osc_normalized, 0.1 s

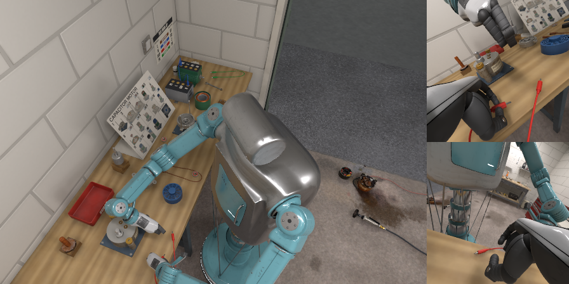R 408 -93 125, -27 -14 -95, -45 89 0, 14, tips 17 26 106, 17 68 108, 6 43 74. L 443 19 34, -22 -17 -96, -60 80 0, 0, tips 18 -37 106, 18 -59 107, 7 -46 62. Base. Camera 433 428 1323, -30 -54 -79, -89 46 2

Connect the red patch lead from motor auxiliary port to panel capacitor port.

[-0.080, 0.011, -0.107, -0.030, 0.057, 0.076, 0.70, 0.000, 0.000, 0.000, 0.000, 0.000, 0.000, 0.000, 0.000, 0.000, 0.000, 0.000, 0.000, 0.000, 0.000, 0.000, 1.00, 0.000, 0.000, 0.000, 0.000, 0.000, 0.000, 0.000, 0.000, 0.000, 0.000, 0.000, 0.000]
